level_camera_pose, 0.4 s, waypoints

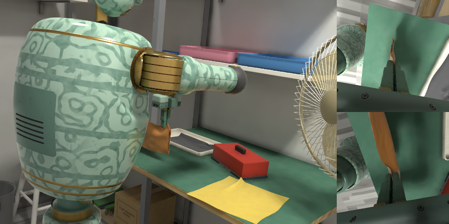R 15 361 1353, 0 100 1, 73 0 68, 3. L -118 361 1489, 1 100 0, 73 0 68, 2. Base. Camera 519, 2 22 97, 100 -8 0
R504590588500600501573500568003 L471590622501600500573500568002 B500500500

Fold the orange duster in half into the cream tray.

R504590588500600501573500568005 L471590622501600500573500568000 B511498500
